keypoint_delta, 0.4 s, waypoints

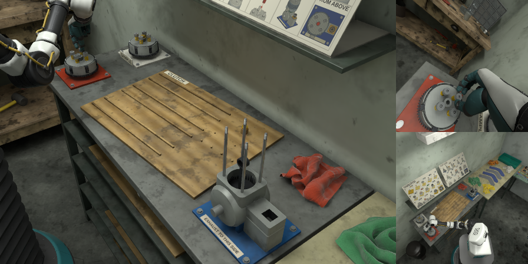R -431 653 1356, 1 100 1, -52 0 85, 19, tips 15 30 124, 24 63 125, 6 64 125, -10 40 66, -21 39 60. Base. Camera 759, 0 61 79, 100 0 0

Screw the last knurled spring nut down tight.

R502499501520501525476501475t500500500i500500500m500499500l501500500 B500500500
